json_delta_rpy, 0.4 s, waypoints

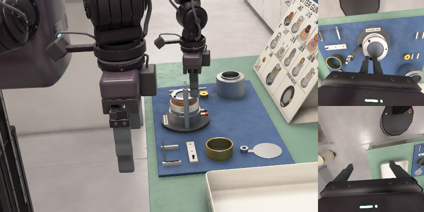R 336 -466 314, 0 0 -100, 0 100 0, 110. L 439 139 110, 0 0 -100, 9 100 0, 13. Base. Camera 426 -1080 672, -6 89 -44, 100 4 -7

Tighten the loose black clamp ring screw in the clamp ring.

{"right": {"rotation": {"roll": -0.1, "pitch": -0.1, "yaw": 0.0}}, "left": {"position": {"x": 0.0, "y": -0.7, "z": 0.5}, "rotation": {"roll": 0.0, "pitch": -0.4, "yaw": 0.0}, "grip": 0.00}}
